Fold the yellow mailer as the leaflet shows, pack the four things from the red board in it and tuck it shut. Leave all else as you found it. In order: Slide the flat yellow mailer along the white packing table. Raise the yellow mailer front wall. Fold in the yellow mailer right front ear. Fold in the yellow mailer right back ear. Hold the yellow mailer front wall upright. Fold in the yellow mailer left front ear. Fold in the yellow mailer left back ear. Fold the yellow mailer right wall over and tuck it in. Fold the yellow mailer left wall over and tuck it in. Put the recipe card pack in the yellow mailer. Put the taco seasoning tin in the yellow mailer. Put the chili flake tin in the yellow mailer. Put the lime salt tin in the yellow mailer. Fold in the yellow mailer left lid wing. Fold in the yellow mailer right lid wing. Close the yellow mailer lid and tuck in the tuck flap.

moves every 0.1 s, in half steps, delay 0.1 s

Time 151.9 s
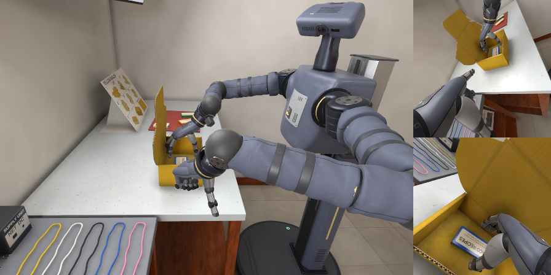C526 R482607453500600500401500487082t515498625i521595625m504595625r487596622l473593608e516567537 L496596371498600503557504418096t517531614i527354594m505460564r491462559l479462554e583554321

R516440558500516500500
R511468586502522499500
R504486600502526499500
R501498602500528500500e533496572
R501500602500528500500e539494575
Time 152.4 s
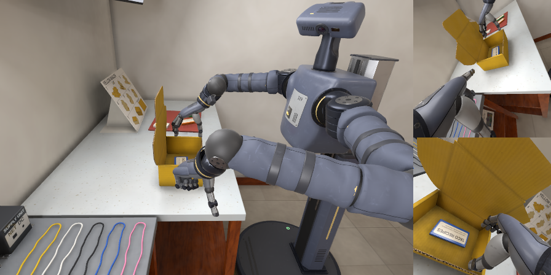C526 R485598472500600500400500506082t515498625i521595625m504595625r487596622l473593608e520563548 L496596371498600503557504418096t517531614i527354594m505460564r491462559l479462554e583554321

R502500604502528499500e542496570
R501500605502528499500e546496569
R500500603502526499500e549492566
R500500603500528500500
R497498603500530500500
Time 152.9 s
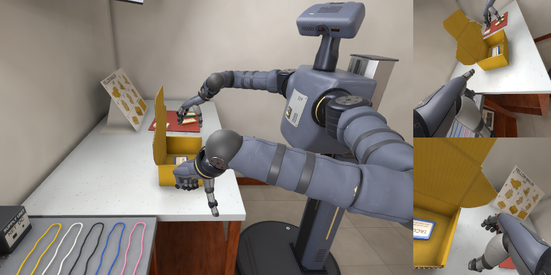C526 R485599501500600500405500531082t515498625i521595625m504595625r487596622l473593608e532561568 L496596371498600503557504418096t517531614i527354594m505460564r491462559l479462554e583554321

R494500603502530499500
R491502603502530499500
R488504603500530500500
R488504603500532500500e547490533
R486504602500532500500e542488527
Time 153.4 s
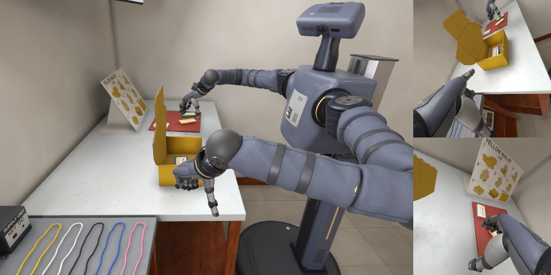C526 R482599533500600500420500560082t515498625i521595625m504595625r487596622l473593608e550560583 L496596371498600503557504418096t517531614i527354594m505460564r491462559l479462554e583554321

R484506601501532502500e535490522
R483506602503534500500
R481506601500534500500
R483510599500532500500
R487530586501528502500
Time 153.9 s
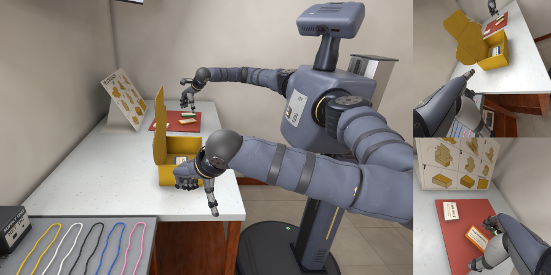C526 R478601561500600500443501582082t515498625i521595625m504595625r487596622l473593608e558558588 L496596371498600503557504418096t517531614i527354594m505460564r491462559l479462554e583554321

R490558559501520502500
R495558534502510499500
R498528513
R500506503501502502500
R502500499
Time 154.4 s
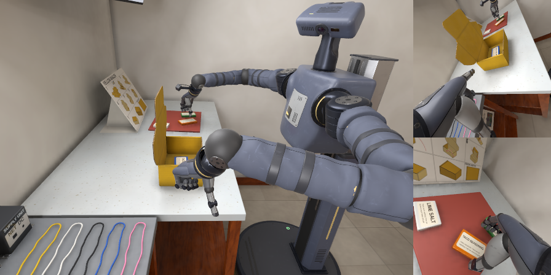C526 R476611570501600500451500587082t515498625i521595625m504595625r487596622l473593608e559561588 L496596371498600503557504418096t517531614i527354594m505460564r491462559l479462554e583554321

R502500499500500500500
R502512499
R502532499
R502542499
R500540497e499504498
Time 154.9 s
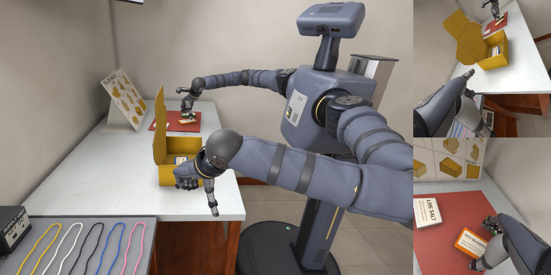C526 R477616570500600500452500588082t515498625i521595625m504595625r487596622l473593608e559562588 L496596371498600503557504418096t517531614i527354594m505460564r491462559l479462554e583554321

R502534499
R500528500
R500522500
hold
hold
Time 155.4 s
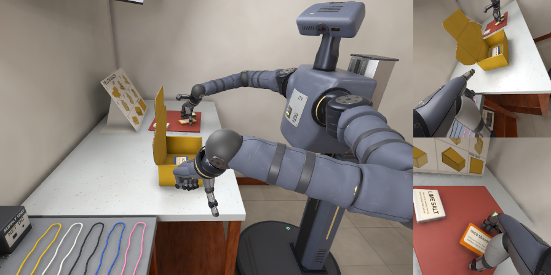C526 R476624569500600500452500588082t515498625i521595625m504595625r487596622l473593608e558564588 L496596371498600503557504418096t517531614i527354594m505460564r491462559l479462554e583554321

hold
Rt500507500i500492500m500491500r500493500l499490501
Rt500511500i500488500m500488500r500489500l499487501
Rt500511500i500489500m500488500r500489500
Rt500510500i500489500r500489500l500496500
Rt500508500i500495500m500495500r500495500
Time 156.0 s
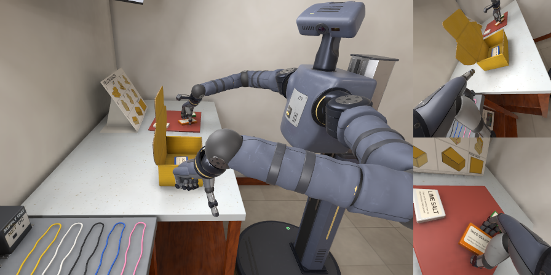C526 R477623569500600500452500588059t515509625i521583625m504583625r487585622l472580609e558564588 L496596371498600503557504418096t517531614i527354594m505460564r491462559l479462554e583554321

Rt500498500i500499500m500495500r500495500
Rt501505500i500497500m500499500r500495500l500499500
Rt501514498i500493499m501498499
Rt501522497i500490499m501497499r500497499l500499500
hold
